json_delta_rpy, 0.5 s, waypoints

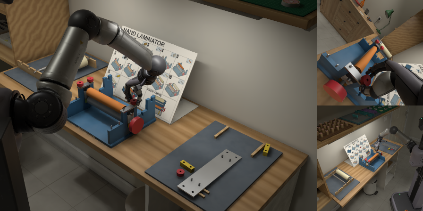R 430 -394 1001, 0 -1 -100, 72 70 0, 29, tips 13 18 104, 20 59 105, 4 60 105, -9 35 48. Base. Camera -820 -395 1779, 84 -6 -54, -6 -100 2

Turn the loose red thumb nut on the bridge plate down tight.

{"arm": {"position": {"x": -0.7, "y": -0.8, "z": -0.5}, "rotation": {"roll": 0.2, "pitch": 0.3, "yaw": 70.5}, "grip": 0.36, "thumb": {"thumb_x": 0.0, "thumb_y": 0.0, "thumb_z": 0.7}, "index": {"index_x": 0.0, "index_y": 1.0, "index_z": 0.0}, "middle": {"middle_x": 1.0, "middle_y": 0.3, "middle_z": 0.0}, "ring": {"ring_x": 1.0, "ring_y": -1.2, "ring_z": 5.4}}, "base": {"forward": 0.1, "left": 0.1, "turn_left": 0.0}}
